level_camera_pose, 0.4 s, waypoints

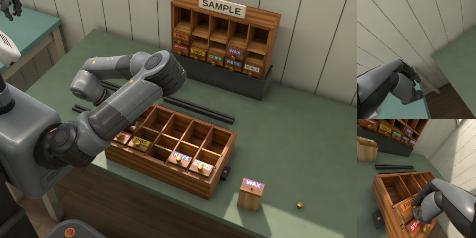R -179 1025 944, 4 100 2, 100 -4 7, 6, tips 17 30 123, 24 51 125, 6 55 125, -13 42 57. L -661 899 1405, 0 100 0, -34 0 -94, 20, tips 17 -29 124, 25 -65 125, 6 -65 124, -13 -40 66. Base. Camera 1164, 0 73 68, 100 0 0
R455756486504600502600496507006t500500500i500500500m500500500r500500500 L335725601500600500466500406020t500500500i500500500m500500500r500500500 B500500500

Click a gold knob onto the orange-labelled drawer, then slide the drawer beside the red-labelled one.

R455759486504600502600496507009t500499500i500501500m500501500r500499500 Lt500501500
